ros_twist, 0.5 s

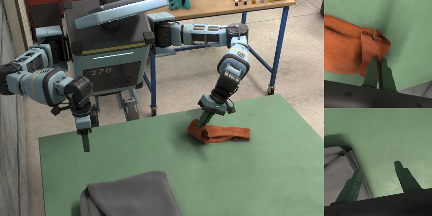R 598 -194 164, 9 -1 -100, -99 6 -9, 61. L 513 274 67, 3 -49 -87, 2 -87 49, 5. Base. Camera 1702 -267 1091, -77 24 -59, 30 95 0

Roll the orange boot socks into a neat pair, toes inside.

right_twist: {linear: {x: 0.000, y: 0.000, z: 0.000}, angular: {x: 0.00, y: 0.00, z: 0.00}}
right_gripper: {position: 0.061}
left_twist: {linear: {x: 0.000, y: 0.037, z: -0.003}, angular: {x: -0.24, y: 0.03, z: -0.32}}
left_gripper: {position: 0.005}
cmd_vel: {linear: {x: 0.000, y: 0.000}, angular: {z: 0.000}}
